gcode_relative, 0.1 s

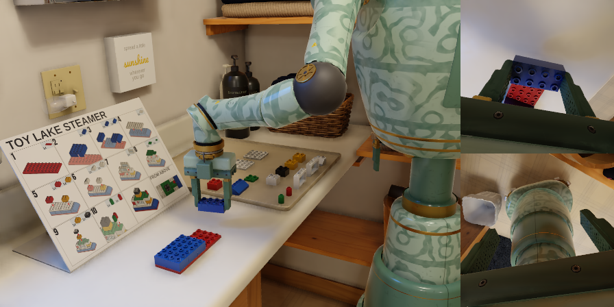R 250 -35 14, 0 0 -100, 0 -100 0, 110. L 7 536 65, 1 0 -100, -41 -91 0, 62. Base. Camera -943 589 522, 94 -10 -34, -12 -99 -5

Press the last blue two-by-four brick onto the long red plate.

T2 G91 G1 X-17.0 Y11.2 Z-0.3 A0.1 B0.0 C-3.4 S52.5
